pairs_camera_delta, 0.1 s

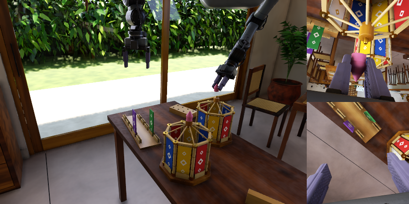R -78 -174 910, -1 93 38, 98 7 -16, 94. L 336 -80 1015, -55 83 -12, 60 29 -74, 25. Base. Camera 600, 1 -93 -38

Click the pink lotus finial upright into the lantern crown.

R: position x=+0 y=+0 z=+0 | L: position x=+2 y=+4 z=-2 rotation rx=-2.5 ry=-10.2 rz=-1.4 grip=-13 | base forward=+0 left=+0 turn_left=+0.0
